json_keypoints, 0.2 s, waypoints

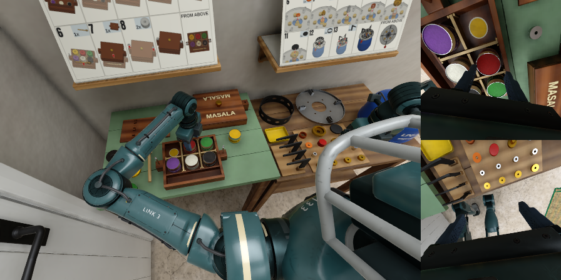R 320 -201 154, 0 0 -100, 0 -100 0, 110. L 432 330 70, 0 0 -100, 92 -40 0, 57. Base. Camera 33 263 686, 54 -1 -84, -6 -100 -3
{"right": {"points": [319.9, -200.8, 273.7, 319.9, -135.8, 153.7, 319.9, -265.8, 153.7]}, "left": {"points": [432.6, 330.0, 189.8, 467.9, 314.0, 69.9, 397.1, 345.1, 69.8]}, "base": [0.0, 0.0, 0.000]}

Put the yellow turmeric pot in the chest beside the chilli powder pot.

{"right": {"points": [320.2, -201.1, 273.5, 320.2, -136.1, 153.5, 320.2, -266.1, 153.5]}, "left": {"points": [442.8, 284.2, 199.8, 483.0, 266.2, 79.8, 402.1, 301.8, 79.9]}}
